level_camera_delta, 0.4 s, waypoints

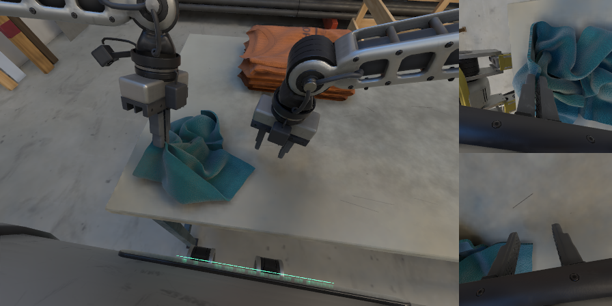R 94 367 250, -8 100 3, 92 9 -38, 46. L -132 299 225, -16 92 -37, 36 40 84, 4. Base. Head 9 57. Camera 1239, 0 84 54, 100 0 0

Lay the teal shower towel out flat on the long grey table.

R500500500 L501503500497500501498 B500500500 E500500
